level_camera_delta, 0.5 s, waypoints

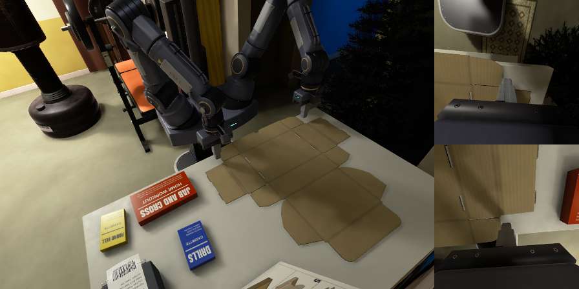R -50 581 551, -1 100 -2, -87 -2 -49, 0. L 311 582 754, 2 100 1, 87 -2 49, 0. Base. Camera 611, -6 69 72, 100 9 0

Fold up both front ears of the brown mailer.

R494507503500500501500 L502507507500500500501 B500500500
